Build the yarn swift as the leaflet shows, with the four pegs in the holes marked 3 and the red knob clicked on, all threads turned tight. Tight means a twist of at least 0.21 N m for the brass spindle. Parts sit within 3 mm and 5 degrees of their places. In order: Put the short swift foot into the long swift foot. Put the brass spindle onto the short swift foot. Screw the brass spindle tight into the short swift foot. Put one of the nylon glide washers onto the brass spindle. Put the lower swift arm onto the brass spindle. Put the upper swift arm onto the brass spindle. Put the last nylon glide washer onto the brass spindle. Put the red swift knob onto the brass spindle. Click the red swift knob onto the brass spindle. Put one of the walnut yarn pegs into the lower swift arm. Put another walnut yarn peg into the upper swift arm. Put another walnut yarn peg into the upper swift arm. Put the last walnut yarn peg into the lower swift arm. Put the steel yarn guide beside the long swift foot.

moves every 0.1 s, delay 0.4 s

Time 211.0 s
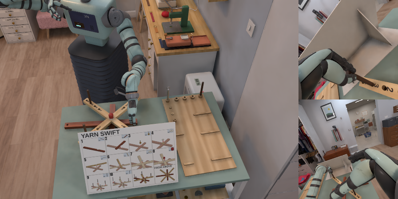C546 R390671575585542469468496405081t513490603i518589604m503590605e289673622 L476757467504599484487516598006t512472604i520459605m505450606e483742565

Lm500499500
hold
hold
L500494501
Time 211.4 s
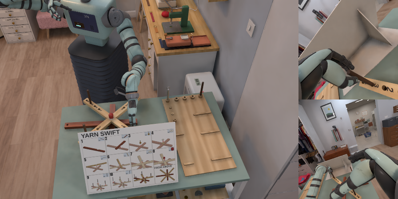C546 R390671575585542469468496405081t513490603i518589604m503590605e289673622 L476757467504599484487516598023t512480604i520446606m505443605e483742565

L500489501
L500482501
L500476502t500502500i501499499m500499500
L502475503
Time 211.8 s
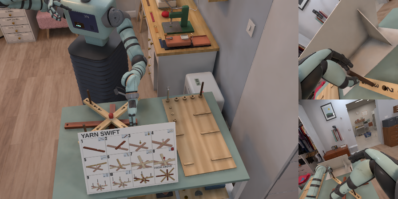C546 R390671575585542469468496405081t513490603i518589604m503590605e289673622 L476757467504599484487516598025t513479604i519442606m505442605e483742565

L506478507501499501500
L515483514i500499500
L525488522
L534491529
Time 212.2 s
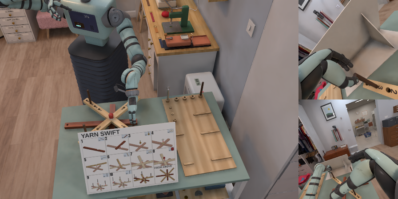C546 R390671575585542469468496405081t513490603i518589604m503590605e289673622 L477751467504599484487516598025t513479604i520442606m505442605e482740564

L539492533
L540493534500500500500
L540494535
L540495535500500500500
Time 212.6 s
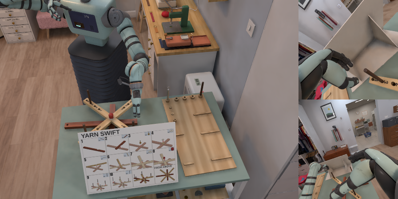C546 R389671575585542469468496405081t513490603i518589604m503590605e289674622 L483744472503599485486515598028t513481604i520441605m505441605e487739566

L540495534
L541495534500500500500
L541496535e516505525
L541497535500500500500
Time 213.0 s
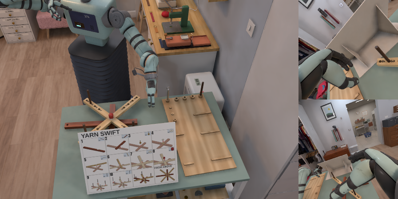C546 R390671575585542469468496405081t513490603i518589604m503590605e289674622 L501741486503599484487516598028t513481604i520441605m505441605e500743577

L540498534
L540502534500500499500
L539506534499500499500
L539508534e506508521
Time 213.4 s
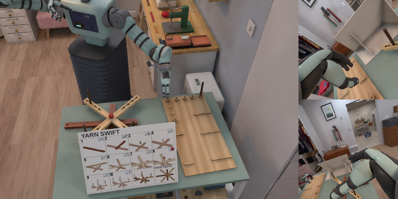C546 R390671575585542469468496405081t513490603i518589604m503590605e289674622 L518740501502599483487517598028t513481604i520441605m505441605e509745589

L540509533500500500500e505506518
L540511533e505503517
L540511533e505501516
L540511533
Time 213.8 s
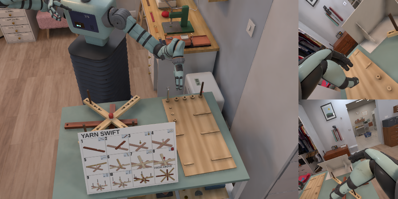C546 R390671575585542469468496405081t513490603i518589604m503590605e289674623 L536741515503598482487519597028t513481604i520441605m505441605e514747600

L540511532
L537511530
L533512527
L524511520
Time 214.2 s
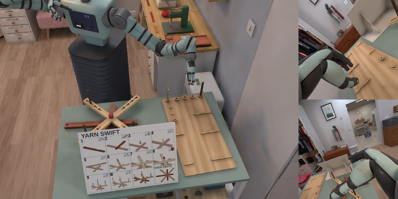C546 R390671575585542469468496405081t513490603i518589604m503590605e289674622 L554746529502598481487519597028t513481604i520441605m505441605e516749608

L515509513
L507505508
hold
hold
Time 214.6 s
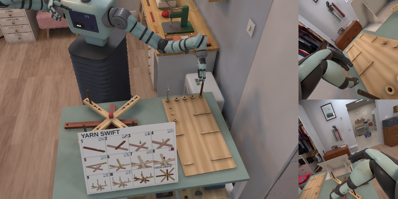C546 R390671575585542469468496405081t513490603i518589604m503590605e289674622 L570752542502598481487519597028t513481604i520441605m505441605e519747614

hold
L499503501499500500500
L499508502
L499512502e494508498
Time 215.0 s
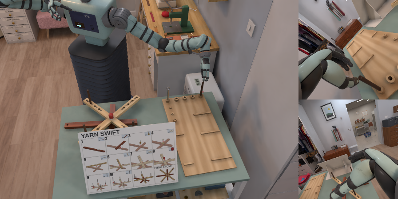C546 R390671575585542469468496405081t513490603i518589604m503590605e289674622 L574755546503598482487519597028t513481604i520441605m505441605e519747615

L499514502e493509497
L499513502
L499511501t500497500i500502500m500502500
L499507501t500495500i500504500m500505500
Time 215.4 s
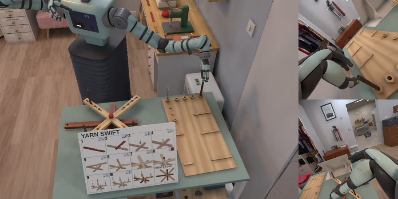C546 R390671575585542469468496405081t513490603i518589604m503590605e289674622 L574757546503598481487519597028t513481604i520441605m505441605e519748615

L500504502
Lt500496500i500504500m500505500
Lt500496500i500504500m500505500
Li500504500m500505500
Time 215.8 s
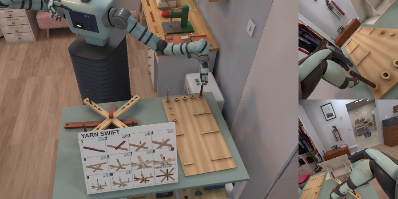C546 R390671575585542469468496405081t513490603i518589604m503590605e289674622 L574764546503598481487519597027t513481604i520441605m505441605e516751615

Lt500496500i500504500m500505500
Lt500496500i500504500m500505500
L499498501t500496500i500504500m500505500
Lt500496500i500504500m500505500
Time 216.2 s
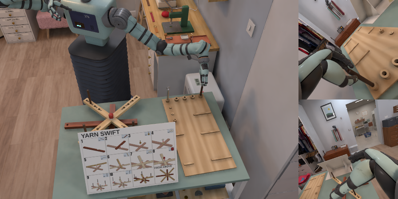C546 R390671575585542469468496405081t513490603i518589604m503590605e289674622 L574765546503598481487519597017t513475604i520446605m505447605e516752615

Lt500501500i500501500m500505500
L499495501t500498499m500501499
L500492501t500493498i499503499m500501499
L500488501t501490497m500501498
